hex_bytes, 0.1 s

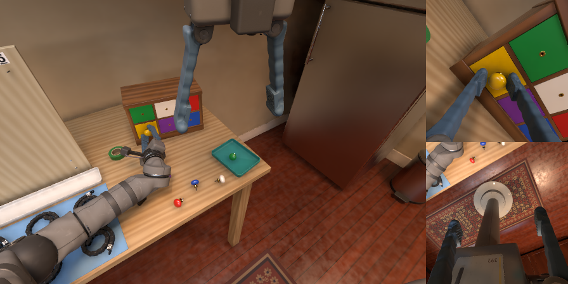R 24 175 238, 0 100 0, 96 0 27, 124. L -260 560 623, -34 14 93, 59 -74 33, 34. Camera 1430, 0 70 71, 100 0 0

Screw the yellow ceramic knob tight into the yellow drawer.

8008008008008008000008017FF7FA7F17FC586B9C
